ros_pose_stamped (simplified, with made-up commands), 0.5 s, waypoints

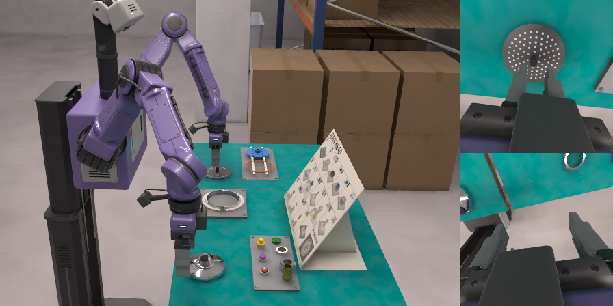R 355 -624 243, 0 0 -100, 0 -100 0, 94. L 369 254 57, 0 0 -100, 0 -100 0, 28. Base. Camera 474 -1591 937, -3 91 -42, 100 4 2
right_pose: {position: {x: 0.3551, y: -0.6240, z: 0.2427}, orientation: {x: 1.000, y: 0.000, z: 0.000, w: 0.000}}
right_gripper: {position: 0.0940}
left_pose: {position: {x: 0.3686, y: 0.2536, z: 0.0565}, orientation: {x: 1.000, y: 0.000, z: 0.001, w: 0.001}}
left_gripper: {position: 0.0278}
base: {forward: 0.0000, left: 0.0000, turn_left: 0.000}

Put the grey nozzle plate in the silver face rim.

left_pose: {position: {x: 0.3752, y: 0.2592, z: 0.0235}, orientation: {x: 1.000, y: 0.000, z: 0.001, w: 0.001}}
